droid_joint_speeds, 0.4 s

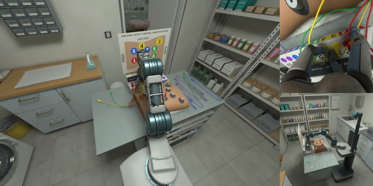R joints 17 -5 36 74 11 63 -46, 691 -182 978, 9 -11 -99, 91 41 4, 3, tips 0 -9 155, 97 0 156, 0 13 157, -98 0 155. Torso joints 596. Base. Camera 13 133 1570, 65 -27 -71, -38 -93 0

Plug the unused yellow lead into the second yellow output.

[0.00, 0.00, 0.03, 0.02, -0.02, -0.04, 0.02, 1.00, 0.000, 0.000, 0.000, 0.000, 0.000, 0.000, 0.000, 0.000, 0.000, 0.000, 0.000, 0.000, -0.001, 0.000, 0.000, 0.000]
